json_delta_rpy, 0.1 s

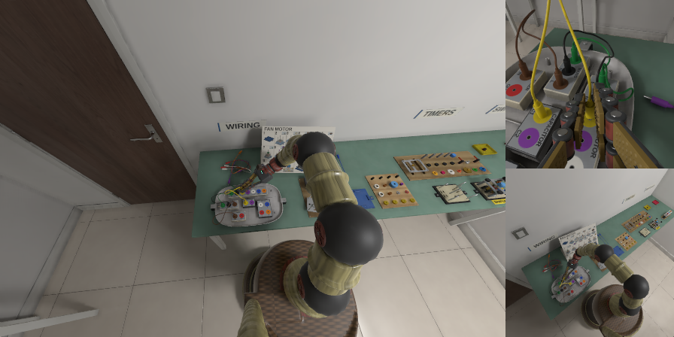R 484 232 74, -34 78 -52, 92 40 0, 10. Base. Camera 50 190 933, 55 -2 -83, -3 -100 0

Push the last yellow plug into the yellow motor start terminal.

{"arm": {"grip": 0.04}}
